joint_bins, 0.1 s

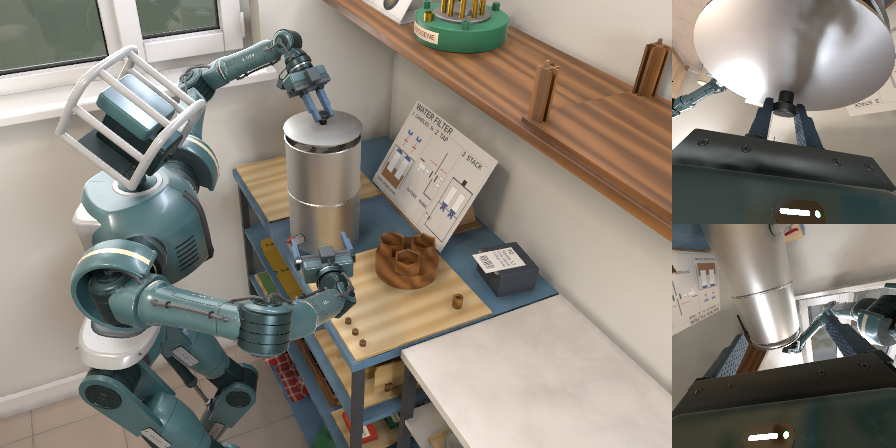R joints 99 23 -124 96 41 46 44, 394 103 201, -27 96 0, -96 -27 -1, 109. L joints 34 105 -4 101 -45 80 147, 383 392 388, 47 -51 -72, 74 68 0, 30. Torso joints 382. Base. Camera 501 -1069 1108, -5 81 -59, 100 6 0

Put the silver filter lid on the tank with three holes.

128 128 128 128 128 128 128 252 130 128 126 129 127 127 128 43 128 128 128 128
